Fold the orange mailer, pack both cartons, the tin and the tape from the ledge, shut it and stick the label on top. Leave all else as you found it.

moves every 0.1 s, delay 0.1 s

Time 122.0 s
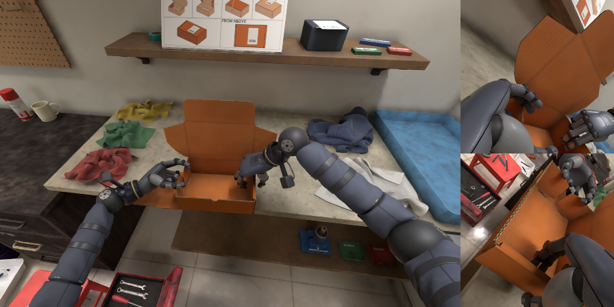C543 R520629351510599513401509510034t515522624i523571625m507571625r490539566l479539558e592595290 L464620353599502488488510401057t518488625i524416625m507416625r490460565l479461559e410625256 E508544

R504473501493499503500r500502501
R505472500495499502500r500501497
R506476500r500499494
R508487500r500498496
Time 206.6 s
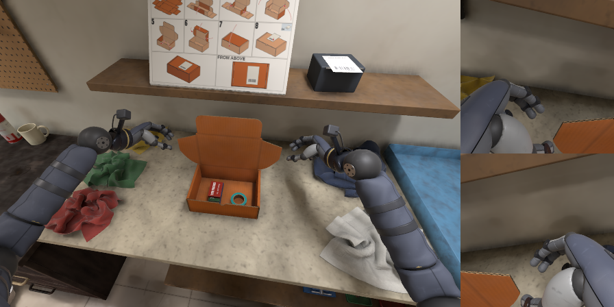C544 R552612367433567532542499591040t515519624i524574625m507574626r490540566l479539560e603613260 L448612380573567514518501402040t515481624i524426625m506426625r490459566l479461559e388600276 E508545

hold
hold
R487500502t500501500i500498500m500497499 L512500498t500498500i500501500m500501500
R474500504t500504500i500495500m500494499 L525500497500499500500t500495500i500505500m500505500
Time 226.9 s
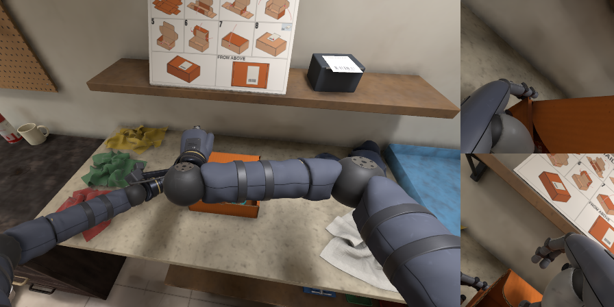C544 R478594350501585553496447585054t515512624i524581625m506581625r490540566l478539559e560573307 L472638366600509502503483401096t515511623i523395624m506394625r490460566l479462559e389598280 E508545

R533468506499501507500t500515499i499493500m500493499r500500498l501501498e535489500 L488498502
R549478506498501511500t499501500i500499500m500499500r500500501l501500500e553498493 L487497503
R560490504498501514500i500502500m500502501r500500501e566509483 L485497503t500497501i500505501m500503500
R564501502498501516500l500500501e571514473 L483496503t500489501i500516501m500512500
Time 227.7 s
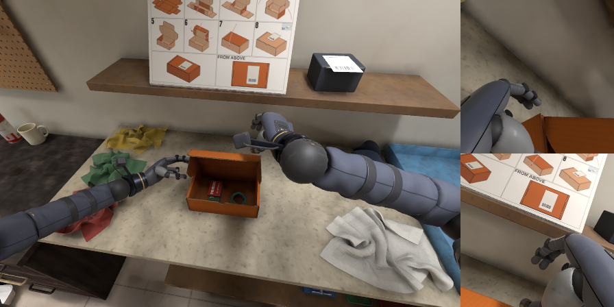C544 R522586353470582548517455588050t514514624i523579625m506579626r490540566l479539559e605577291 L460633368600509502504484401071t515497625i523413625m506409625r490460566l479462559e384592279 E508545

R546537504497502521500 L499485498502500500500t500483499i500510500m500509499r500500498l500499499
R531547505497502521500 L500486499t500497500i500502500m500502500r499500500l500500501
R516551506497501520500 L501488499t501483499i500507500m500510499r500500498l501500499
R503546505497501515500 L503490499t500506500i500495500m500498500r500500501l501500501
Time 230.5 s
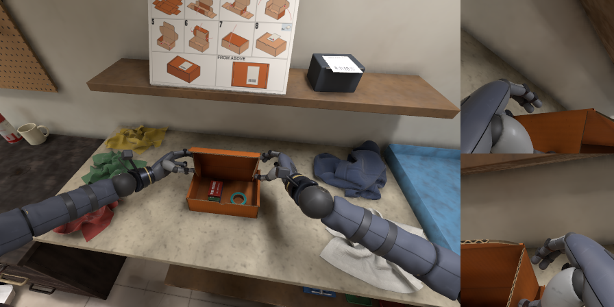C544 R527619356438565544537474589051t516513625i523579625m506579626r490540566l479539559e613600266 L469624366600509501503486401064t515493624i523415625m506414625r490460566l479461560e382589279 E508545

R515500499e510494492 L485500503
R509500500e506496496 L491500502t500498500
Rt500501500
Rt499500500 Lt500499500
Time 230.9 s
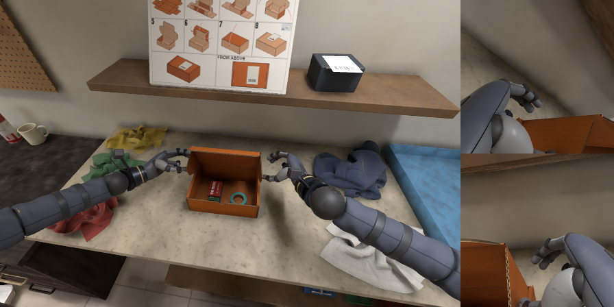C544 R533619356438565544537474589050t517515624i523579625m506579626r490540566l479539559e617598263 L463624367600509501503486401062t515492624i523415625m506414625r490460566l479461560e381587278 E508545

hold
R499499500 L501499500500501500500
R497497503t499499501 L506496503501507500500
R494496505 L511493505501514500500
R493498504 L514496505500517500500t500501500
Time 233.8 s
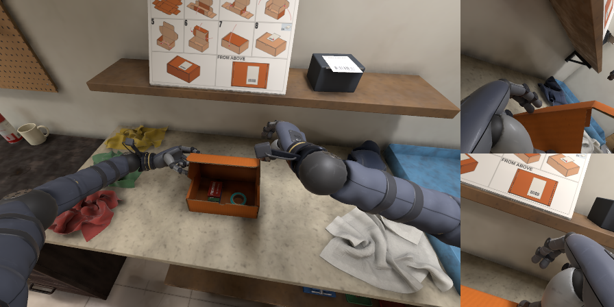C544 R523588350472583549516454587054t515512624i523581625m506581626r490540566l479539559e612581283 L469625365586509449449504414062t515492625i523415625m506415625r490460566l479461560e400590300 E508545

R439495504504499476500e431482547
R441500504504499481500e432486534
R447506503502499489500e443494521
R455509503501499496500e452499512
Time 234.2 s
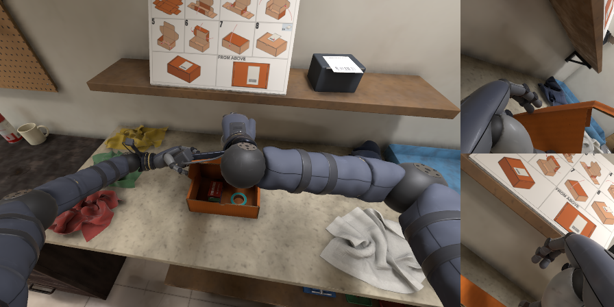C544 R496587352500585553497447585054t515512624i523581625m506581626r490540566l479539559e577573305 L469625365586508449449504414062t515492625i523415625m506415625r490460566l479461560e400590300 E508545

R463509503500500499500
R469508502500500500500 Lm500500501
R475506501
R482505501e484495502
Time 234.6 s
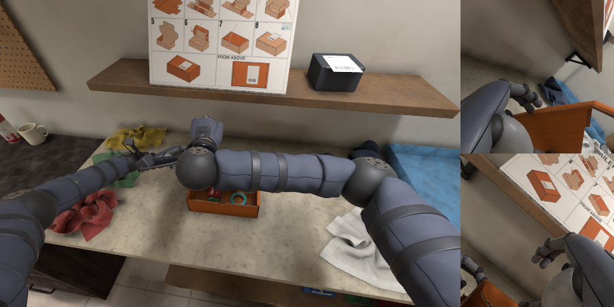C544 R482590353502585553496447585054t515512624i523581625m506581626r490540566l479539559e565573307 L469625365586509449449504414063t515492625i523415625m506414625r490460566l479461560e400589300 E508545

R491503501e493492502
R498500500
hold
hold
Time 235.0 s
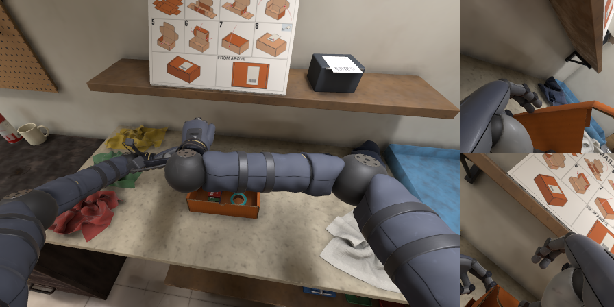C544 R479591354501585553496447585054t515512624i523581625m506581626r490540566l479539559e560572308 L469625365586509449449504414063t515492625i523415625m506414626r490460566l479461560e400590300 E508545

R500503498
R499506497500499500500 Lt500505500i500495500m500495500
R499507497 L497500501500498500500t500513500i500487500m500485499
R499506497 L493499501500495500500t500519498i500482499m500480499
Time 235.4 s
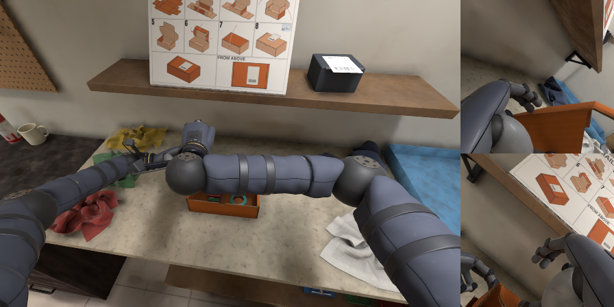C544 R478593353501585553495447585053t515513624i523581625m506581626r490540566l479539559e560573307 L469625365586509450450504414075t515498625i523408626m506408626r490460566l479461560e400590299 E508545

R499504498 L489499502500493500500
L487500503500491500500i500493499
Rt500499500 L486502502499489500500
L487505501499487500500
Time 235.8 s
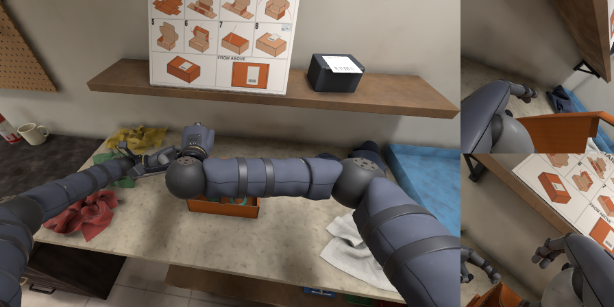C544 R478594352501585553495447585053t515513624i523581625m506581626r490540566l479539559e560574307 L464625366591509460460504408096t515512623i524394624m506394625r490460566l479461560e395589296 E508545

L492508500500486500500
L496511498500486500500
L498512498499486500500
L499511498500487501500
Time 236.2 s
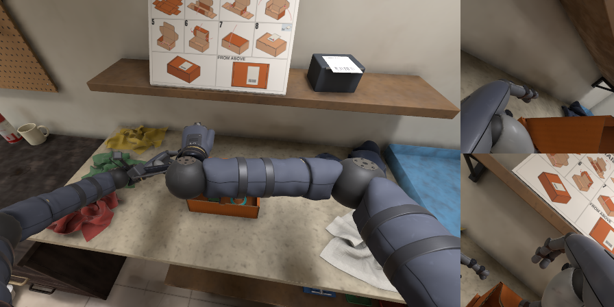C544 R478594352501585553495447585053t515513624i523581625m506581626r490540566l479539559e560574307 L461630367598508483483502402096t515512623i523396625m506393625r490460566l479461560e388591285 E508545

L499509498500489500500
Rt500498500 L499508499500491500500
L500507499500492500500
L500506499500493500500
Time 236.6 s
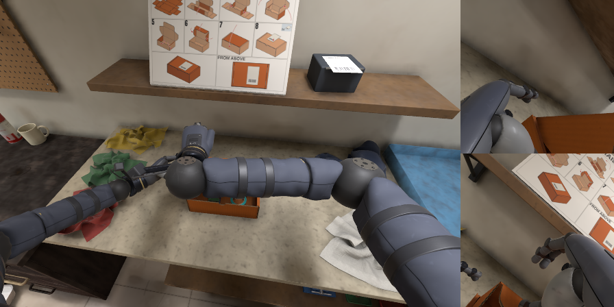C544 R478594352501585553495447585054t515513624i523581625m506581626r490540566l479539559e560574307 L461633367600509498498503400096t515512623i523396625m506393625r490460566l479461560e386594280 E508545

L500505499500494500500
L500503499500496500500
L506502498500498500500
L512501498
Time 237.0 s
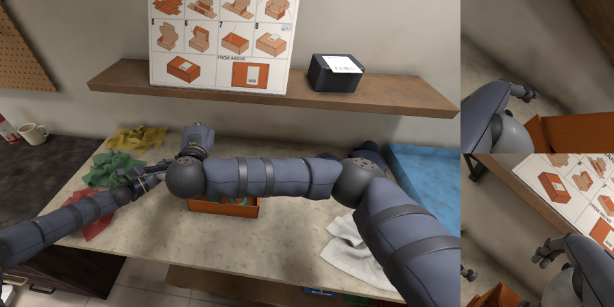C544 R478594352501585553495447585054t515512624i523581625m506581626r490540566l479539559e560574307 L461635367600509504504502400096t515512623i523396625m506393625r490460566l479461560e386596277 E508545

L516500498
L517500497
L516500497
R500500499 L515500497
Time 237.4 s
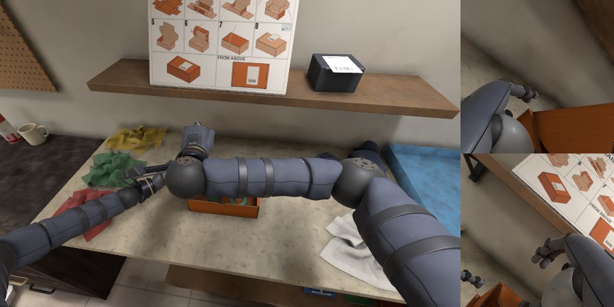C544 R478594352501585553495447585054t515512624i523581625m506581626r490540566l479539559e560574307 L468635366600509504504502400096t515512623i523396625m506393625r490460566l479461560e388598277 E508545

L512500498
L508500499
L505499499
hold
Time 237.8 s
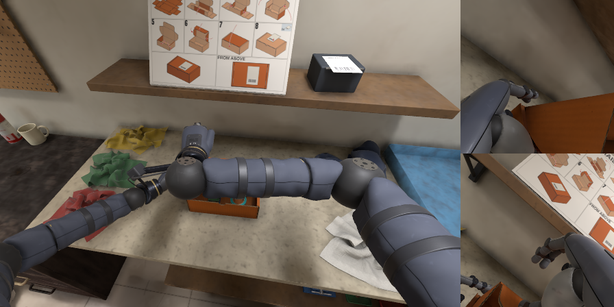C544 R478594352501585553495447585054t515512624i523581625m506581626r490540566l479539559e560574307 L472635365599509504504502400096t515512623i523396625m506393625r490460566l479461560e389600277 E508545

L500500500
hold
Rt499499500
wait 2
R500503496 L502500498m500501500
R500507492 L504501496
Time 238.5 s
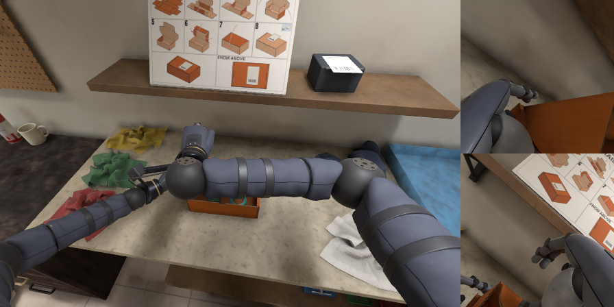C544 R478594352501585553495447585054t515512624i523581625m506581626r490540566l479539559e560574307 L473635365600509504504502400096t515512623i523396625m506393625r490460566l479461560e390601277 E508545

R499511490
R499514490
R499518491t500498500
R499520494e500508498 L500500500
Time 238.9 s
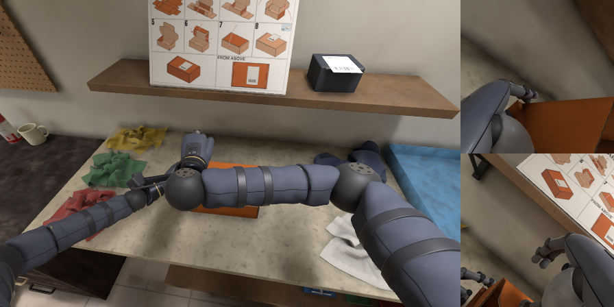C544 R478600348501585553495447585052t514514624i523581625m506581626r490540566l479539559e560578306 L474636364599509504504503400096t514513623i523396625m506394625r490460566l479461560e390601276 E508545

R500521498 Lt502499501
R501519502t501496500e502513495 Lt503498501
R501512502e502512495 Lt504498501
R501505501t501495501 Lt506497502m500501501
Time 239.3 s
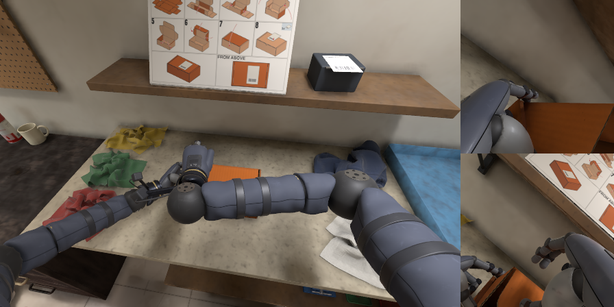C544 R477607347500585553495447585052t514515624i523581625m506581626r490540566l479539559e560581305 L473636364600509504504503400096t512514622i523396625m507394625r490460566l479461560e390601276 E508545

Rt501494501
Rt501494500 Lt507497501
hold
Lt507496501m499504500
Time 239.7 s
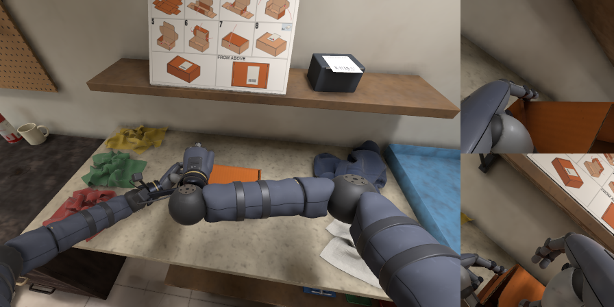C544 R477608347500585553495447585053t515513625i523581625m506581626r490540566l479539559e560582304 L474636364600509504504503400096t513513622i523396625m507392625r490460566l479461560e390601276 E508545

hold
Lt503496502m499505501
Lm499505501
R500505503500501500500 Lt505497501m499506501
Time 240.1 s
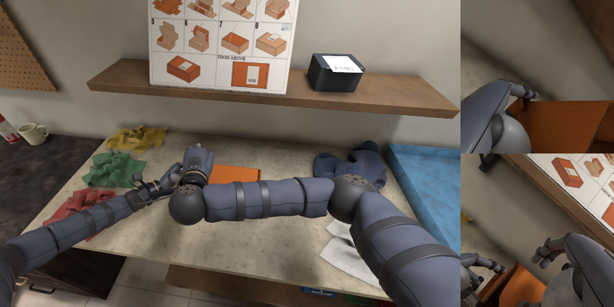C544 R477608347500585553495447585055t516511624i523581625m506581626r490540566l479539559e560582304 L474636364600509504504503400096t515511623i523396625m507392625r490460566l479461560e390601276 E508545

R500510507500502500500t499497501 Lt507498501
R501513510499502500500e497516493 Lm499506501
R501514511498502500500t500498501e499517492 Lt506499500m499507501
R502513512498501500500t501499500 L500500502496505501500
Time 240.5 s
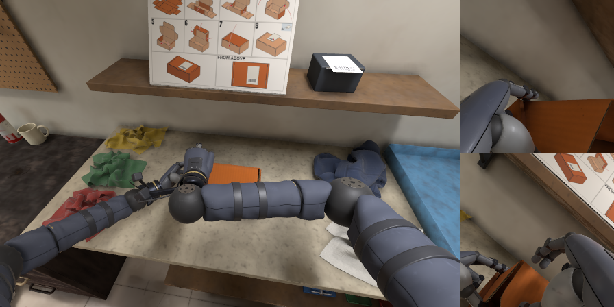C544 R477611350501585552497448585056t514510625i523581625m506581626r490540566l479539559e559586303 L474636364600509504504503400096t516511623i523396625m506393625r490460566l479461560e390601276 E508545

R502510512t501501500 L498500506491513502500
R503507509 L496501509489518503500t504499500
R502504505t501502500 L494502511488520504500t503499500m499507501
L495502510487520504500t502498500m498506501
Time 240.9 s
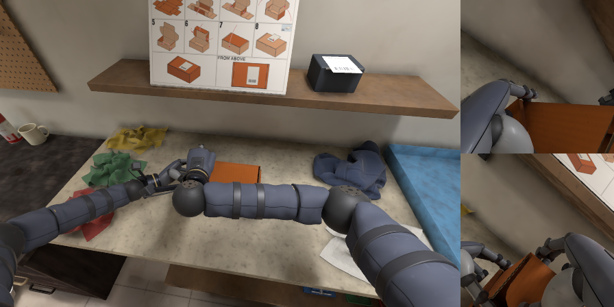C544 R478615354502587550497450587056t515510625i523581625m506581626r490540566l479539559e559588302 L473635366599510487488494401096t519512623i523396625m508394625r490460566l479461560e390593287 E508545

R501503501t501506499i500496500m500496499r500500499 L495501510487520504500m497506501
R501504500t501514498i500491499m500492498r500500497l501500497 L496500510488519504500t502496501
R501504500t501518498i499489499m500491498 L497501509488519504500t499499501
R500506499t500509499i500495499m500496499r500500497 L498500506491515503500t497501501
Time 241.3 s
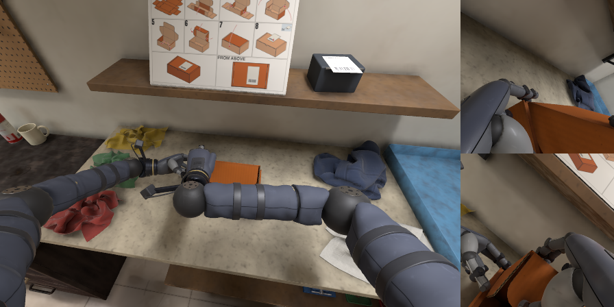C544 R478616353502586550498450586051t516513624i524580625m506578625r490540565l479539559e559589301 L470636369590510457460476411096t521510623i523396625m506396625r490460566l479461560e401587302 E508545

R500509497t499503500i500495500m500497500r500500497l501500498 L499500502t496502500m499503500
R500512496t499500500l500500498 L500500499499502500500t496501500
R500513496t499499500i500497500m500499501r500500497l500500498
R500513497i500498500m500500501r500501498l500501499 L500501499m499502501
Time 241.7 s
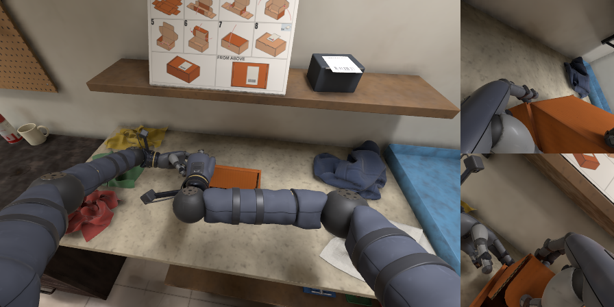C544 R477619352502586550498450586042t516518624i524576625m506574624r490540561l479539555e558591300 L469636370583509445450468420096t516512623i523396625m506396625r490460566l479461560e411587309 E508545

R501513498t499500500i500499500m500501501r500502499
R501510499t499500500i500500501r500501501l500501501e500509495
R501506500r500500502l500500502
Ri500499500r500499503
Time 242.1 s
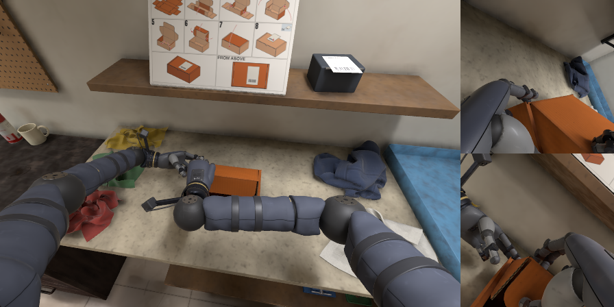C544 R477624350502586550498450586046t516515624i524576626m506575625r490541560l479540554e558594299 L469636370583509445450468420096t515512623i523396625m506395625r490460566l479461560e411587309 E508545

Rt499501500l501499502
Rr500500502 Lm499502501
R502504502t499501500
R503508500501501500500l500500501e500508495
R503511499t499501500r500500501e500513492 Lm499503500
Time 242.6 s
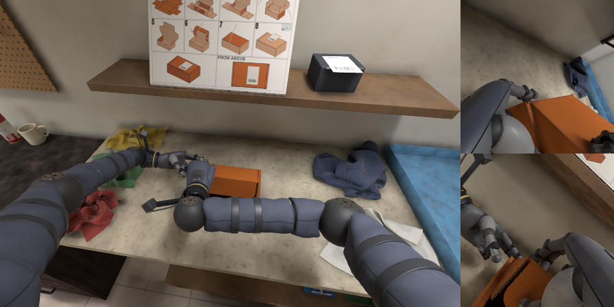C544 R477625350502586550498450586047t516514624i524577626m506575625r490541563l479539557e558595298 L469636370583508445450468420096t515512623i523396625m506394626r490460566l479461560e411587309 E508545

R503512499i500499500e499514491
R502511499500501499500e499510493
R502510499499501499500
R502508499496501499500t499502500i500499500
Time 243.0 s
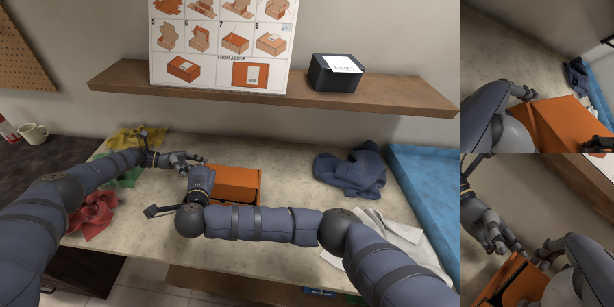C544 R477629349502586551498449586050t516511624i524577626m506576625r490541564l479539558e558600295 L469636370583508445450468420096t515512623i523396625m506394625r490460566l479461560e411587309 E508545

R502504499490500499500t500501500i500499500m500499500
R502501498486500500500t500499500i500502500m500501500 Lm500503500
R502500497485500500500t500498500i500503500m500503500e499494504
R501502495486500500500t500499500i500502500m500501500e499492506
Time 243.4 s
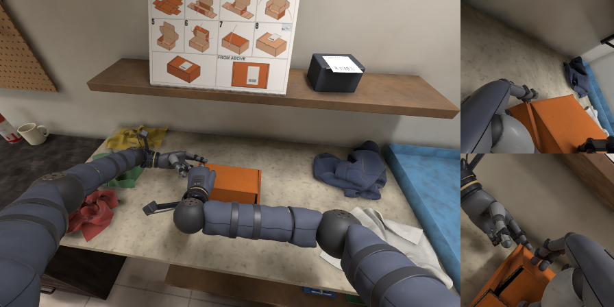C544 R478630347503591540498460591052t516511624i524578626m507577626r490541564l479539558e558600295 L469636370583508445450468420096t515512623i523396625m506395625r490460566l479461560e411587309 E508545

R500505495489500500500t500498500i500502500m500501500e498496503 Lm500501501
R500510494493500499500t500493500i499509500m500509500e498502499
R500513493t500490500i499515499m499515499r500500501l500500501e499505497
R500514494499500500500t499495500i499510499m499510499e500506496 Lm499500500
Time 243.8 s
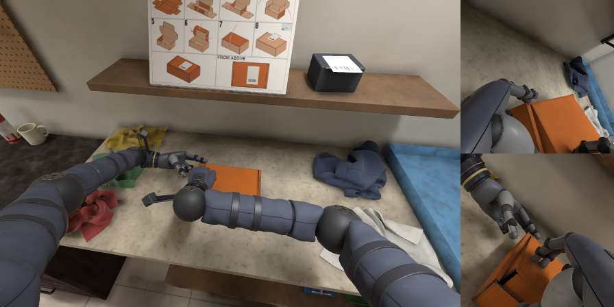C544 R478633344503597525498475597066t516505625i524586626m507586626r490541564l479539558e557599295 L469636370583508445449468420096t515512623i523396625m506396626r490460566l479461560e411587309 E508545

R500514496t499496500i500508499m499510499r500500501l500500501
R500513498m500507500r500500501 Lm500499500
R500510499i500503500m500505500
R500507500
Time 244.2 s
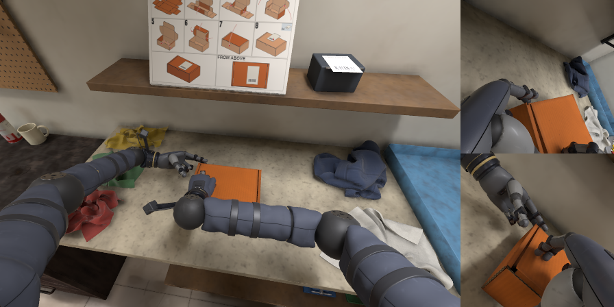C544 R477638342503597525498475597084t515499624i524597625m506599625r490540566l478539559e557601294 L469635370583508445450468420096t515512623i523396625m506395626r490460566l479461560e411587309 E508545

Ri500500501m500499501
Ri500499501m500498501
Rm500496501
Ri500498500
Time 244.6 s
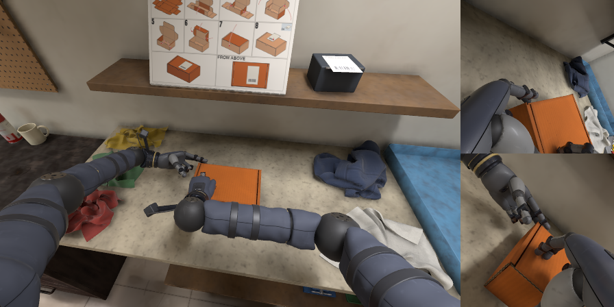C544 R477639342503597525498475597084t515499624i523597626m506600625r490540566l478539559e557601294 L469636370583508444449468420096t515512623i523396625m506395626r490460566l479461560e411587309 E508545

R501501501t500501500i501500500m501498500
R509494502501500503500t500510500i500492500m501490500 L500490500
R521485503503499508500t500511500i500489500m500488500 L500477500501501501500t500496501i500502500m500501499
R533474506507498512500t500511500i500489500m500488500e548496497 L501471500507504503500t500486501i500510500m500509499
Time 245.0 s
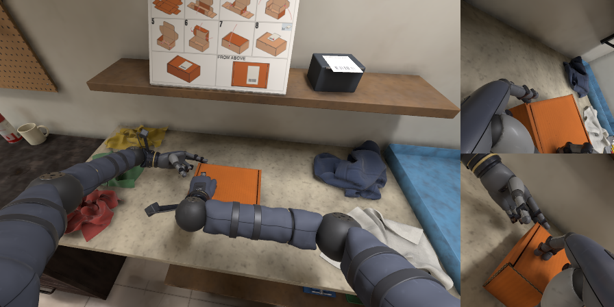C544 R479639342501597526498474597078t515502625i524594626m507595625r490540566l478539559e559601293 L469634370583508444449468420096t515512623i523396625m506395626r490460566l479461560e410586308 E508545

R541465509510499514500t500510500i500490500m500488500e556493494 L503471498514509504500t500485501i500511500m500511500
R545461511511500513500t500510500i500489500m500488500e555492490 L503480498520512505500t500488500i501508499m500512500
R545459512513502512500t500509500i500488500m500488500e551491487 L502491498523514506500t500488500i501510499m500512500
R543459513515503511500t500509500i500488500m500488500e546490485 L502496498523514507500t500487500i500512500m500512500
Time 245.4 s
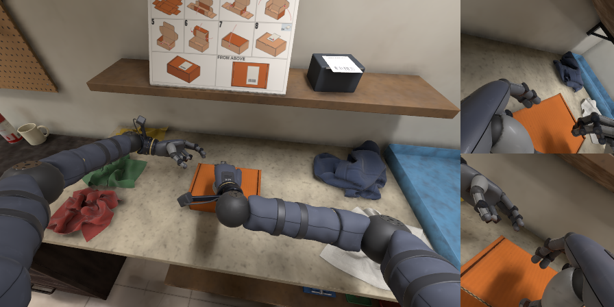C544 R495624346483591538503462592048t515516625i524579626m506579625r490540566l478539559e582599291 L469624369575524438442480421074t515496624i523408625m506406625r490460566l479461560e404578309 E508545

R542459513515503509500t500509500i500494500m500495500e542490483 L502498497523514507500t500487500i500513500m500512500
R543459512516503507500t500503500i500495500m500495500e538489482 L502498496524514507500t500490500i500512500m500512500
R543460511518504505500m500499500e535489482 L503498495524515507500t500500499i500501500m500501500
R544461510518504502500t501509498i499493499m500494499r500500499l501500499e532488481 L503498495523515507500t501488497i499506499m500506498r500500498l500500499
